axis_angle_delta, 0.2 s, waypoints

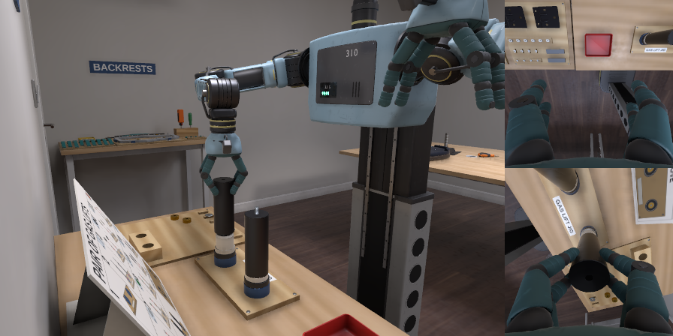R 420 -70 200, 0 -3 -100, 94 -33 0, 25, tips 20 -20 130, 19 22 130, -19 24 131, -19 -23 131. L 321 372 412, 0 0 -100, 0 -100 0, 112, tips 19 66 131, 19 -66 131, -19 -66 131, -19 66 131. Base. Camera 758 632 416, -50 -84 -21, -86 51 0

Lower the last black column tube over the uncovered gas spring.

right position: 0.1 -0.1 -0.3; rotation: 0.63 0.78 0.00 0.7; gripper: 1.0; thumb: -0.2 2.1 -0.8; index: 0.2 -3.6 -1.9; middle: 0.2 -3.8 -2.0; ring: 0.2 3.8 -2.1
left position: 0.0 0.0 0.0
base: 0.0 0.0 0.0
